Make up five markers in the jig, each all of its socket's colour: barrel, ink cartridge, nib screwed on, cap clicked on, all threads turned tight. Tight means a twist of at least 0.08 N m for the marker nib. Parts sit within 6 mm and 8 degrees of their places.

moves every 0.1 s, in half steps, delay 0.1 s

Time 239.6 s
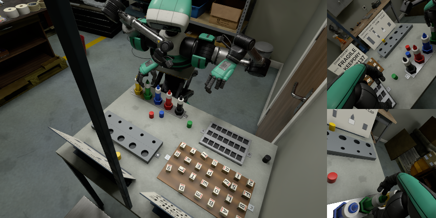C548 R485666446500600500411500454035t515522624i524572625m506572625r490541562l478540555e434598501 L563644415500600500576500565047t515484625i524422626m507423625r490460566l479461560e634650465

R501498502500392500500l501499502
R501498502500394500500r500500502l500500501
R498498501499394498500r500500502l500501501e411558555
R498500501499394498500
R498500501500394500500l500501501
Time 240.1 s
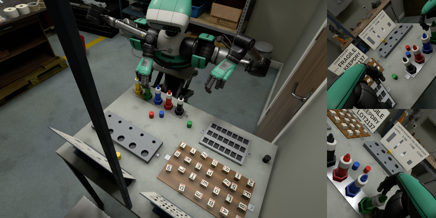C548 R485666446500600500489500401036t515521624i524572625m506572626r490540565l479539558e411611513 L562644415500600500576500565047t515484625i524422626m507423625r490460566l479461560e634650465

R500500500502394499500l500500501
R499500498501394497500l500500501e464568511
R499500498501396497500
R499500498501396497500
R499500498502394499500e508550450
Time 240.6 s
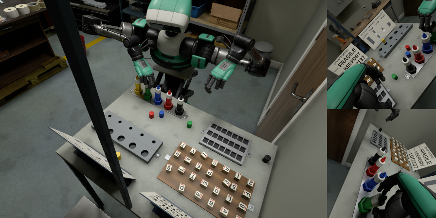C548 R485666446499600500576501435036t515521624i524572625m506572626r490540566l479539559e403629514 L562644415500600500576500565047t515484625i524422626m507423625r490460566l479461560e634650465

R500502500502392499500
R502500499502392499500
R502502499502392499500e546526422
R502500499500392500500
R500500500500392500500e565504426
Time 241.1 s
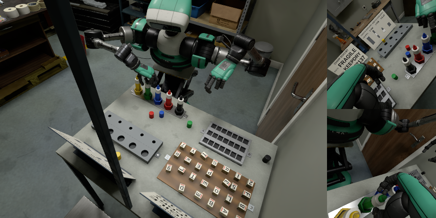C548 R485666446500600500596500527036t515521624i524572625m506572626r490540566l479539559e412638495 L562644415500600500576500565047t515484625i524422626m507423625r490460566l479461560e634650465

R501498502500392500500e571490432
R501500502501392502500
R503500501501392502500e575472449
R502500499499392503500e577412472
R500498500499392503500e587362499
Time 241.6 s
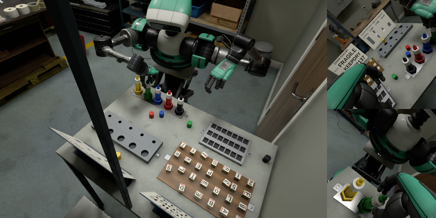C548 R485666446501600501530499595036t515521624i524572625m506572626r490540566l479539559e430629482 L562644415500600500576500565047t515484625i524422626m507423625r490460566l479461560e634649465

R498498501499402503500e586370514
R498496501501418502500e572410517
R498498501501448502500e542454510
hold
R498500501500496500500
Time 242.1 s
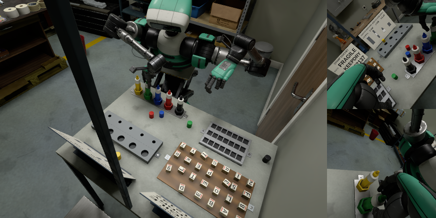C548 R485666446499600501463499593036t515521624i524572625m506572626r490540566l479539559e445609485 L563644415500600500576500565047t515484625i524422626m507423625r490460566l479461560e634649465

R500500500
Rt500501501i500497500m500497500
R502498499499502498500t500507501i500495500m500494500
R503498501499504498500t500505500i500495500m500494500
R501500502500506500500t500506500i500495500m500494500
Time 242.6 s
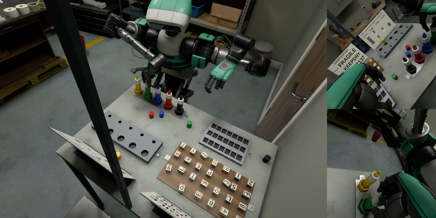C548 R485666446500600501463500593029t515525625i524569626m506568626r490540566l479539559e444609484 L562644415500600500576500565047t515484625i524422626m507423625r490460566l479461560e634649465

R500500500500506500500t500502499i500499499m500499499
R500500500500506500500t501508498i500497499m500497498r500500499l500500499
R500500500500510500500t501516495i499494498m500494497r500500497l501500497
R498500501498534501500t502520494i499491498m500491497e493496505
R498500501498564501500t501518495i499490498m500491497r500500497l501501497
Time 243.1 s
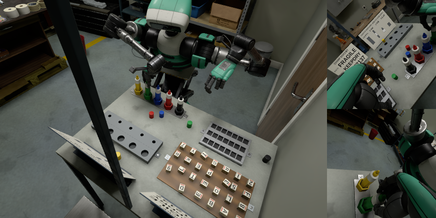C548 R485666446500600501471499596021t515530624i524566625m506565625r490540564l479539558e444610485 L562644415500600500576500565047t515484625i524422626m507423625r490460566l479461560e634650465

R500500500500588500500r500500497l501500497e448526508
R500500500499600498500l500500498e421548511
R498500501499606498500t502517494r499500497l500500498e413544525
R501500502499608498500e409548537
R503500501499608498500t503518494i498492497r500501497l500501498e409556543
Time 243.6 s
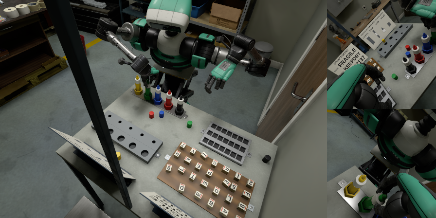C548 R485666446499600500553500585020t514530624i524565625m507565625r490540559l479539554e425619490 L562644415500600500576500565047t515484625i524422626m507423625r490460566l479461560e634649465

R500500500499608498500e417546553
R498500501500608500500
R501500502500606500500r499501499l500501499e446486579
R501500502499606498500e458468585
R501500502499606498500
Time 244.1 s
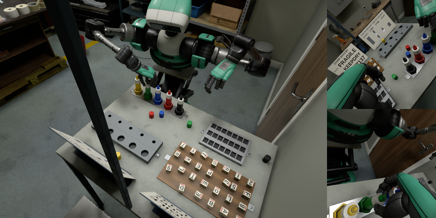C548 R485666446499600501600501504020t515530624i524565625m507565625r490541557l478541552e409621508 L562644415500600500576500565047t515484625i524422626m507423625r490460566l479461560e634650465

R501500502499608498500r500501499l500501499e492440579
R500500500500606500500
R500500500500602500500e544402563
R502500499498600501500
R501500502501596502500e581404537
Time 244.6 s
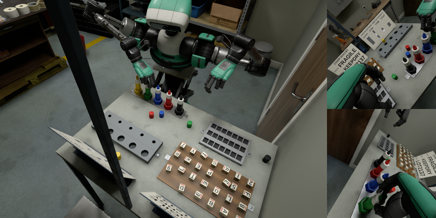C548 R485667446501600501560501420020t515530624i524565625m507565625r490542556l478542551e415599526 L562644415500600500576500565047t515484625i524422626m507423625r490460566l479461560e634650465

R500500500501590502500e563440509
R499500498501590502500e549466482
R497500499499598503500e544480457
R499500498499606503500e541494432
R501500497499608503500e540512409
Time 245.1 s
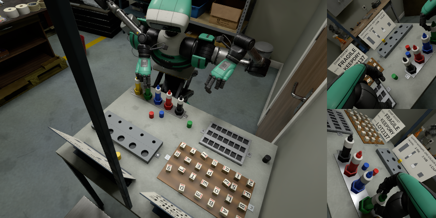C548 R485667446501600501478501402020t515530624i524565625m507565625r490542556l478542551e428591520 L562644415500600500576500565047t515484625i524422626m507423625r490460566l479461560e634649465

R501500497501608502500e537530395
R502500499503608501500e542536398
R500500500503608501500
R501500502503608501500
R503500501501608502500
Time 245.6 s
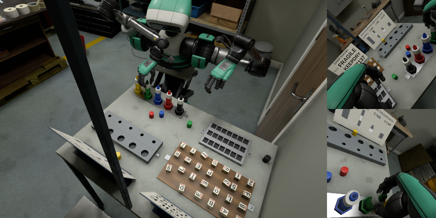C548 R485667446501600500407501464020t515530624i524565625m507565625r490542556l478542551e441596499 L562644415500600500576500565047t515484625i524422626m507423625r490460566l479461560e634650465

R503500501503608501500e570502464
R500500500503604501500
R500500500500594500500
R500500500500576500500e534502488
R500500500500542500500
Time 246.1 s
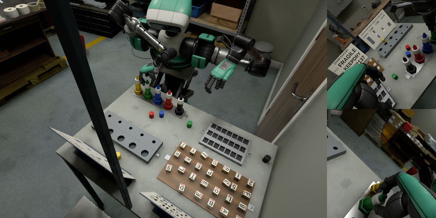C548 R485667446500600500414500552020t515530624i524565625m507565625r490542556l478542551e454597492 L562644415500600500576500565047t515484625i524422626m507423625r490460566l479461560e634650465

Rt504518495r500501500
hold
hold
R500500500500498500500t502512497i499494499m499495498
R500500500500496500500t500503500i500499500m500499500
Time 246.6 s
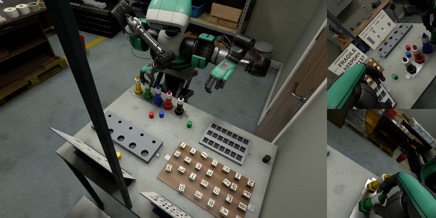C548 R485667446500600500421500561020t516530624i524565625m507565625r490543556l478542551e455597492 L562644415500600500576500565047t515484625i524422626m507423625r490460566l479461560e634650465

R500500500502492499500t500499500i500501500m500501500e490506497
R498500501502486499500t500499500i500501500m501502500e486508497
R498500501500462500500t500498500i500502500m500502500
R500500500500434500500i500502500m500503500
R501498502500412500500t500494500i500505500m500505500r500499502l500499501
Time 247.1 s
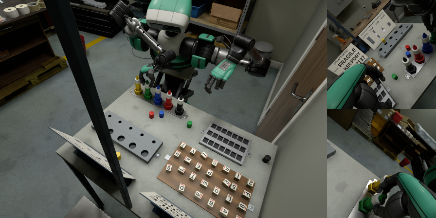C548 R485667446500600500410500543026t516527625i524568625m507567625r490543556l478542551e451597493 L562644415500600501576500565047t515484625i524422626m507423625r490460566l479461560e634650465

R501498502500400500500r500498506l501497503
R500498500500394500500m500503500r500499504l500499504e445488537
R500500500500394500500t499499500r500497504l500499503e424510530
R501498502500394500500r500498504l501499505
R498500501499394498500
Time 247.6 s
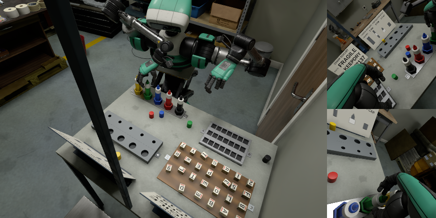C548 R485667446500600501411500454036t515522625i524572625m507572625r490540562l478540555e434598500 L563644415500600500576500565047t515484625i524422626m507423625r490460566l479461560e634650465

R500498500499392498500l501500504
R501498502500392500500r500501501
R499500503498394501500r500501501l500500501e413558553
R498500501499394498500r500501501
R498500501502394499500e433568543
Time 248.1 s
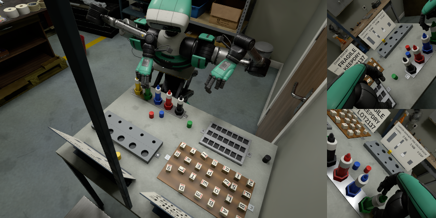C548 R485667446499600501490500401036t515522625i524572625m507572625r490540565l479539560e411612513 L562644415500600500576500565047t515484625i524422626m507423625r490460566l479461560e634650465

R497500499500394500500
R499500498499396498500
R499500498501396497500
R499500498501396497500
R499500498502394499500e508552450
